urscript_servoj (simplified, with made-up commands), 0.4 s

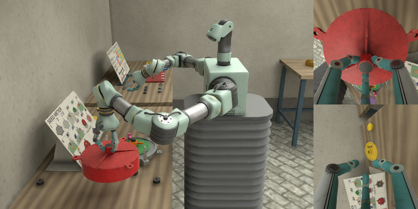R joints 80 66 -79 130 65 -100 -39, 557 -353 235, 79 -21 -58, -35 61 -71, 38, tips 0 -27 147, 23 14 146, -23 13 146. L joints 82 50 -65 90 138 -140 -73, 528 346 207, 1 1 -100, 96 27 1, 32, tips 0 24 146, 20 -12 146, -22 -13 146. Torso joints 375. Base. Camera 255 1487 844, 6 -93 -37, -100 -5 -3
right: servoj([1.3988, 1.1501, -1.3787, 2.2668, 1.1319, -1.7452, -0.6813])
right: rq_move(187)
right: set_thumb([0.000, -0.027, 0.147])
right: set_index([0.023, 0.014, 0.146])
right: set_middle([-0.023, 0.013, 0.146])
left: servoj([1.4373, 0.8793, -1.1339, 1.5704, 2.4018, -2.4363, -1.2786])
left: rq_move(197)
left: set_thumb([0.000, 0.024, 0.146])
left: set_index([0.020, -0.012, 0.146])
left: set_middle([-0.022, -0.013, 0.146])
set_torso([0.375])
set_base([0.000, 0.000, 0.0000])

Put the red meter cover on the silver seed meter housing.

right: servoj([1.3939, 1.1508, -1.3802, 2.2668, 1.1249, -1.7415, -0.6806])
right: rq_move(188)
right: set_thumb([0.000, -0.027, 0.146])
left: servoj([1.5155, 0.7672, -1.2390, 1.8335, 2.4968, -2.3740, -1.0159])
left: rq_move(224)
left: set_thumb([0.000, -0.007, 0.128])
left: set_index([-0.016, 0.009, 0.117])
left: set_middle([0.014, 0.010, 0.117])
set_torso([0.377])
set_base([0.000, 0.000, -0.0001])
